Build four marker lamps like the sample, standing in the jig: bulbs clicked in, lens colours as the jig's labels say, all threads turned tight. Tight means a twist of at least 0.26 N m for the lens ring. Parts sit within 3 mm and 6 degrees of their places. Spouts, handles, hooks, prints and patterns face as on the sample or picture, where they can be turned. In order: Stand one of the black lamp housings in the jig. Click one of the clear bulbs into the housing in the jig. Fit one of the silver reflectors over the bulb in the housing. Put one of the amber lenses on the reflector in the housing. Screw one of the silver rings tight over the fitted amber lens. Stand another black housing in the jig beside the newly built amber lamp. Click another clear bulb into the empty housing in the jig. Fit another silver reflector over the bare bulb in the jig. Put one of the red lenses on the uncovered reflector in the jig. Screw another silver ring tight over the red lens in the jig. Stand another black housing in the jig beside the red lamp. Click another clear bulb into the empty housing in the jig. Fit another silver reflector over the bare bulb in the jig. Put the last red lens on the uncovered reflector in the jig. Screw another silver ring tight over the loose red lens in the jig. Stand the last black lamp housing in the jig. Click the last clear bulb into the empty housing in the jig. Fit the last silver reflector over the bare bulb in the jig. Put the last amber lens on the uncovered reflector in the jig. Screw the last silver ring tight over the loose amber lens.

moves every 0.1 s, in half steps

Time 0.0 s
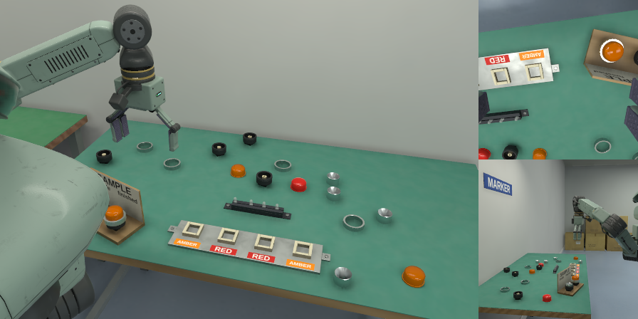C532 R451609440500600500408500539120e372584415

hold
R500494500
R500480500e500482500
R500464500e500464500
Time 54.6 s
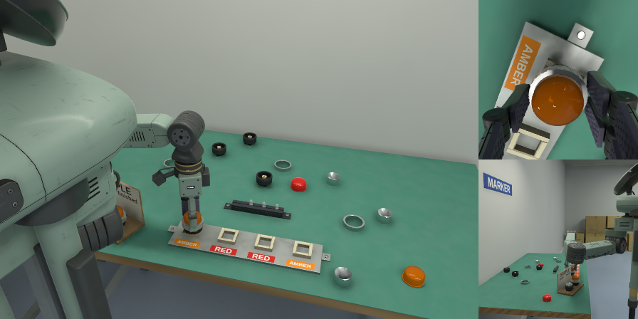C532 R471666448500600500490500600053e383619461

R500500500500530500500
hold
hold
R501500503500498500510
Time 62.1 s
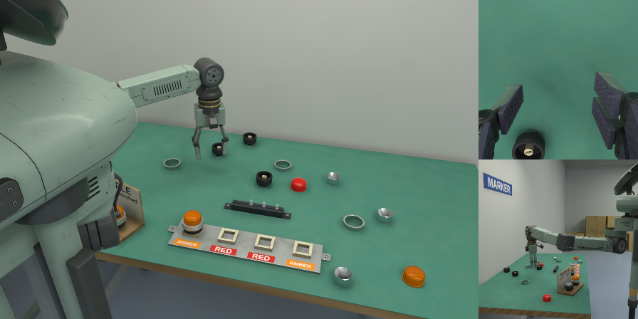C532 R481658520500600499402499480067e404607470

R513508609503488499500
R514510606503490499500
R514512606504490500500
R513518588504492502500
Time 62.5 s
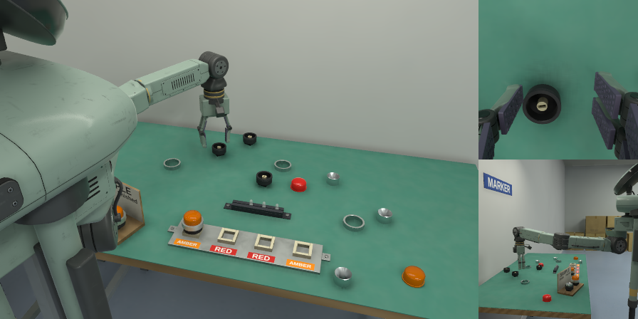C532 R483660541500600499404500473067e421608474

R509522567504494502500
R505522541
hold
hold
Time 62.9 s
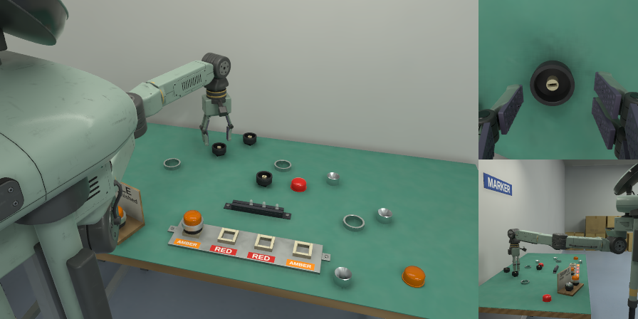C532 R484663548500600500404500471067e432609475

hold
hold
R507514505
R510528506
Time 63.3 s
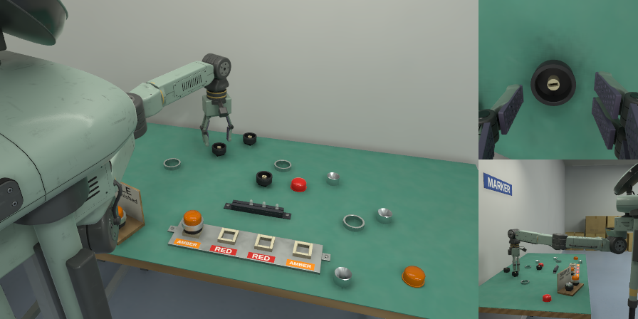C532 R485665548500600500404500471067e432610475

R511542505
R504542502
R501528498
R500510500
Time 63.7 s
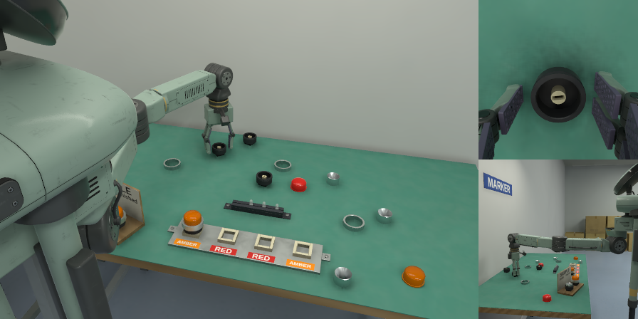C532 R486672548500600500404500471067e433613475

hold
hold
R500500500501500498472
hold
hold
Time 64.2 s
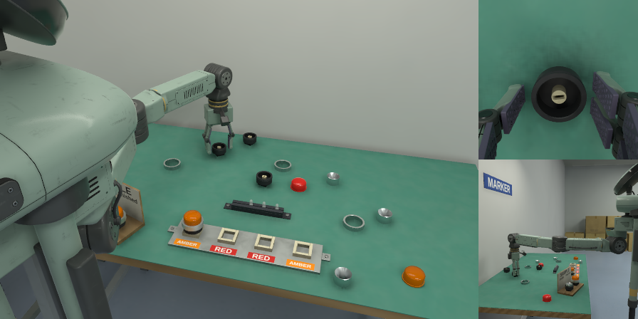C532 R486672549500600501404500471061e432614475

hold
hold
hold
hold
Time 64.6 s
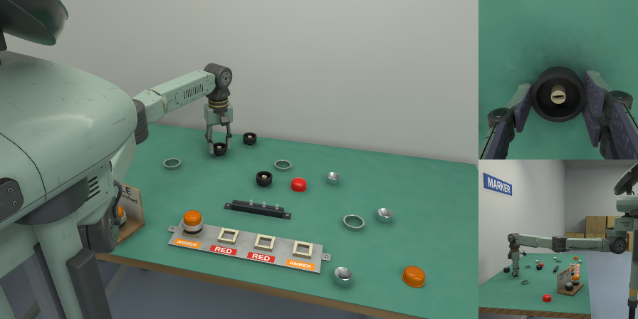C532 R486672549500600501404501471047e432614475

hold
R500496500497500501490
R500478500
R502460494500496500500
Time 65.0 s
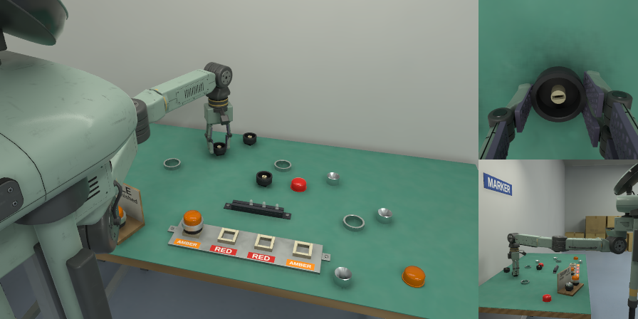C532 R486670549500600499404500471047e434613475

R504456465502474501500
R503466430500448500500
R506480403500432500500
R507490390498426499500e420502490
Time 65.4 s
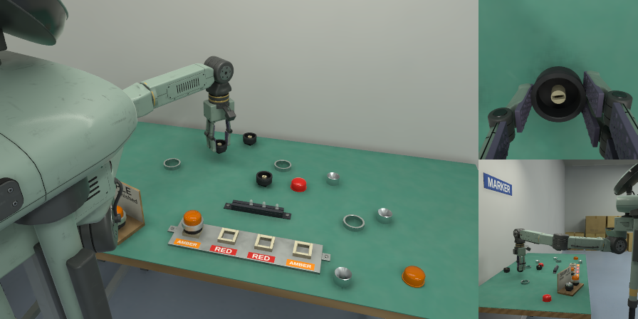C532 R487663537500600501417500444047e421609474

R510498383496422498500
R508500382496420498500
R508498382498420499500
R510496383498422499500
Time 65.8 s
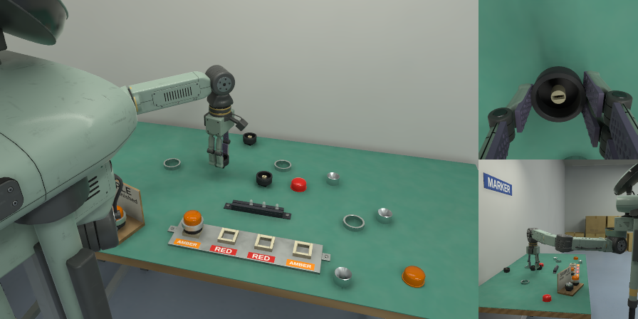C532 R488663513500600501459501409047e408609472

R511498385496424498500
R510500383496422500500
R508500382497422501500
R510498383497422501500
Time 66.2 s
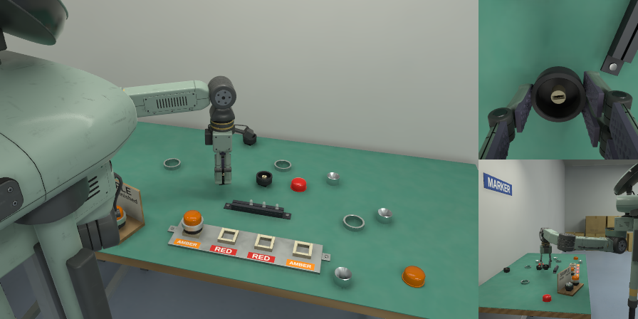C532 R490662490500600501511501401047e402607470

R510498383498422499500
R510498383498420499500
R509498385498422499500
R510498383498422499500
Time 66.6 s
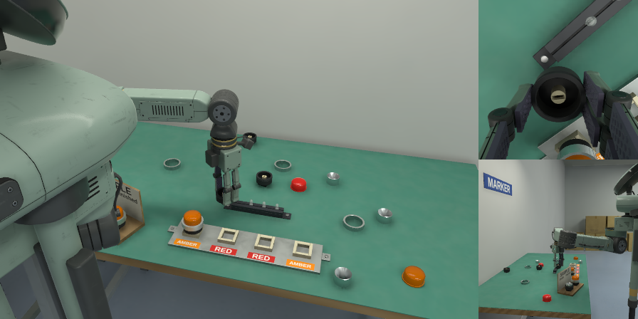C532 R492662466500600501561501421047e402602469

R511502385496424498500e518482503
R511506392496428498500e531482504
R507516416498448499500e526490506
R504522443498470499500
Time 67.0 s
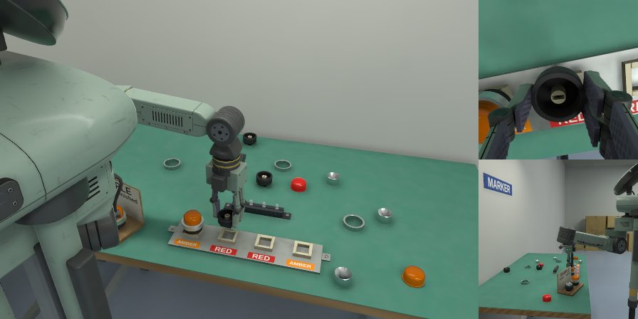C532 R494663445500600500591500458047e406598469

R503516473498488499500
hold
hold
R500500500
R500502500
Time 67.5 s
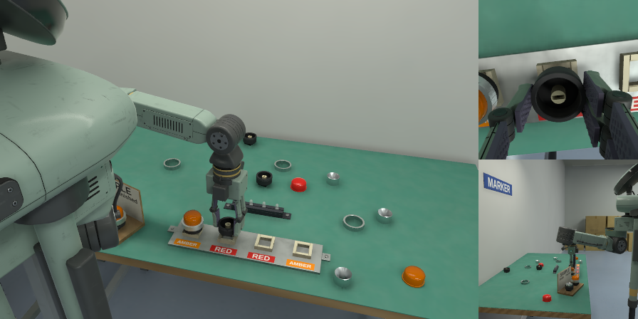C532 R494665442501600500593499462047e408599470

R502510501
R502518501
R502522501
R500518500
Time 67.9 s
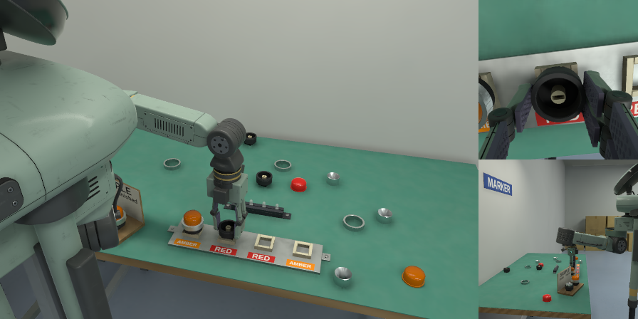C532 R494668442501600500593499462047e408600470

R500510500
R500504500
hold
hold
R500502500500498500514
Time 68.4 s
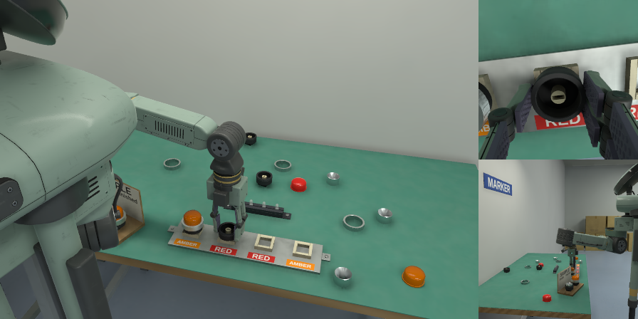C532 R494670442501600500593499462047e408600470

hold
R500500500500500500500
hold
hold
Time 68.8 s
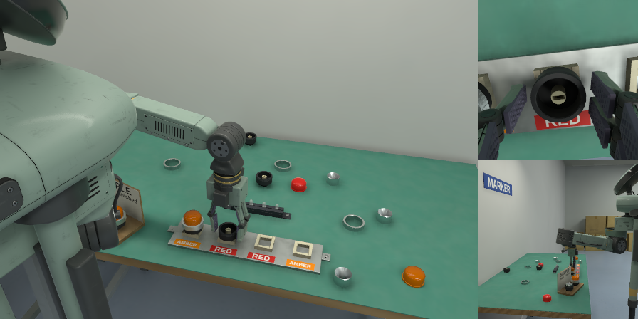C532 R494670442501600500593499463061e408600470

hold
R500488500
R500466500
R509452515500498500500
R522456540499494502500
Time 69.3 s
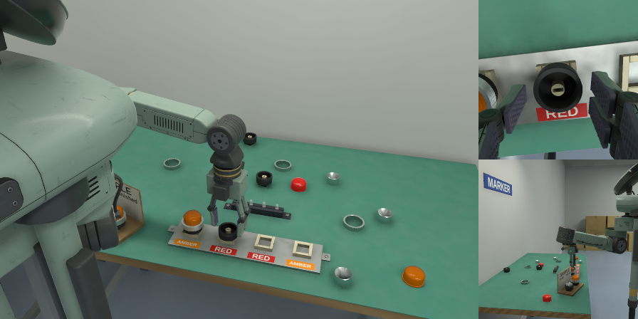C532 R495664443501600500593499463061e408598470

R536468565499490502500
R542480581500490500500
R545486588502488501500
R546494587502490501500
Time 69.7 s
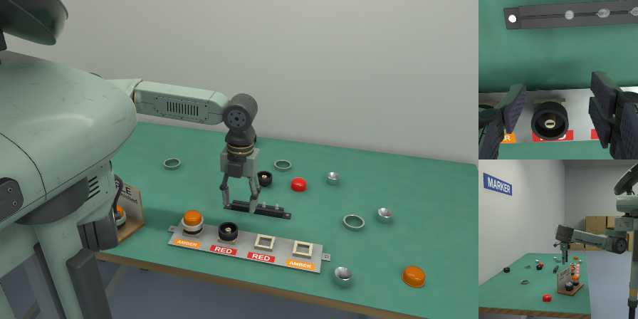C532 R503659458500600499595500470061e413596471

R541502573503492499500
R530512554503494499500
R517512533
R507508514
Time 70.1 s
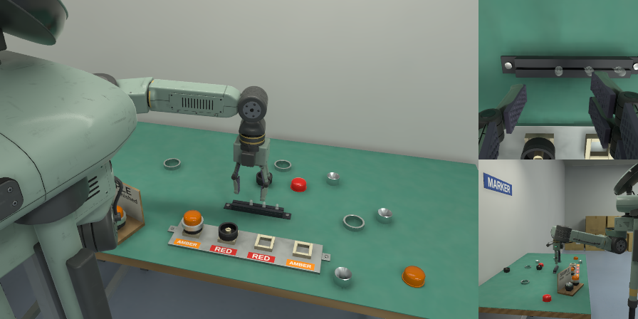C532 R509660469500600500597500474061e419597472

hold
R500500500
hold
R500502500500500500460
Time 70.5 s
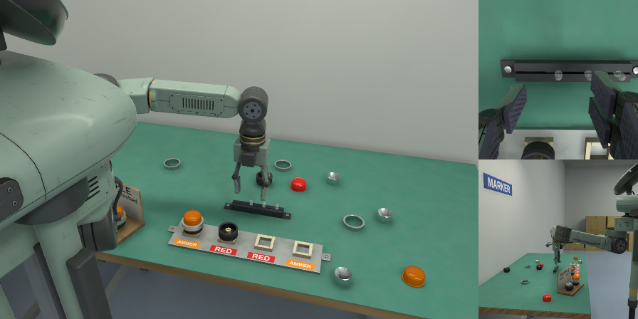C532 R509660470500600500597500474061e419597472

R500506500
R500512500
R500520500e498518504
R500524500
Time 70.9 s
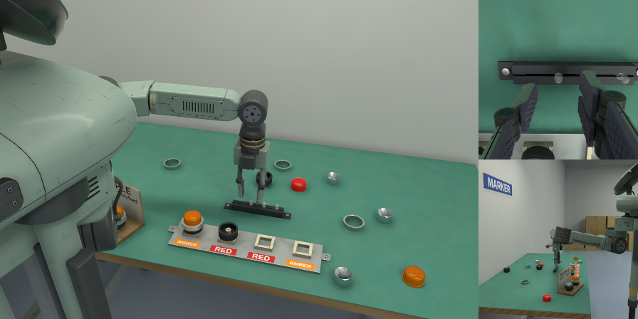C532 R509663470500600500597500474035e419599472

R500528500
R500526500
R501524498
R500518500
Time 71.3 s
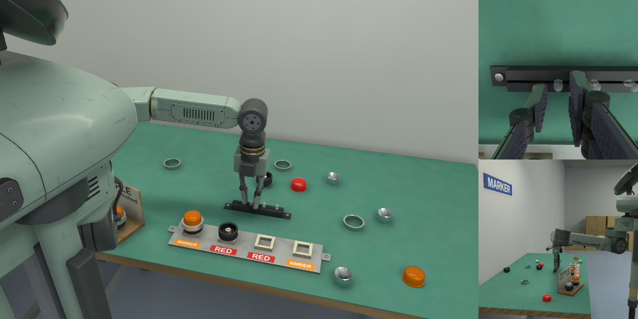C532 R509669470500600500597500474021e419602473

hold
hold
hold
R500500500500500500479
hold
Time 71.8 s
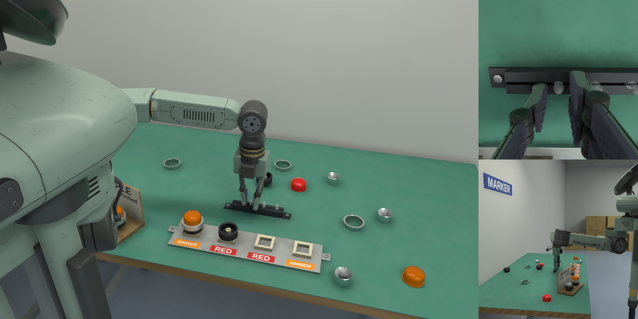C532 R509669470500600500597500474020e419602473

hold
hold
hold
hold
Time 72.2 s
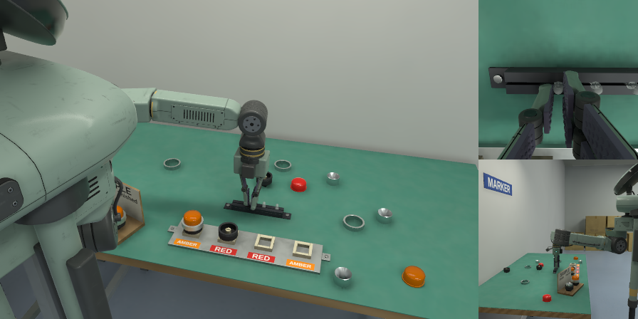C532 R509669470500600500597500474009e419602473

hold
hold
R500494500
R500470500
